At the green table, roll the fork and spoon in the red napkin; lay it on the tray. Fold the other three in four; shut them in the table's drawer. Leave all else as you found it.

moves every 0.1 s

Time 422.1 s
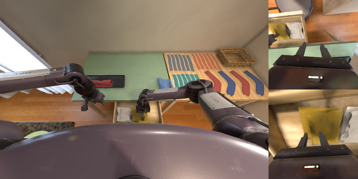C561 R519704305507600500400507499040e574590297 L440647306500600500402500518050e379550277 E500560

R503511498
R503510499
R502508499
R501506499
R500504499500500500494
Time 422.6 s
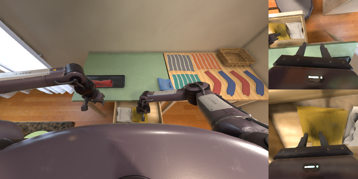C561 R520709305507600500400507499040e573592296 L440647306500600500402500518050e379550277 E500560

R499502500
R498500500500500499493
R497499499500500498493
R497499499
R497499499500500498494
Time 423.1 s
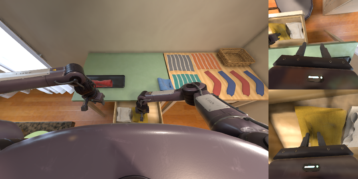C561 R518709305510600500400510499022e570593296 L440647306500600500402500518050e379550277 E500560

R497499499500500498500
R497500499500500498494
R498500499500500497500
R499499499
hold
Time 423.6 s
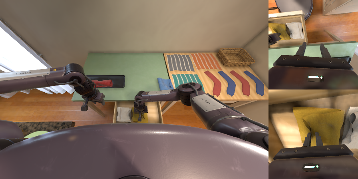C561 R517709305514599499401514499016e566594296 L440647306500600500402500518050e379550277 E500560

hold
R500500499500500499494
R498500499500500498500
R497500499
R497500500
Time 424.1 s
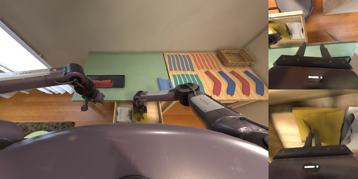C561 R516710305516599499401516499009e563595296 L440647306500600500402500518050e379550277 E500560

hold
R500499499
R501499499501500500497
hold
R500500499500500500497
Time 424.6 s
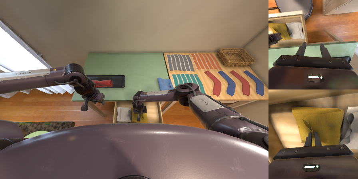C561 R515710305516599500401516499009e563595296 L440647306500600500402500518050e379550277 E500560

R500500499500500500497
hold
R501499499500500500497
hold
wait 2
R500500500
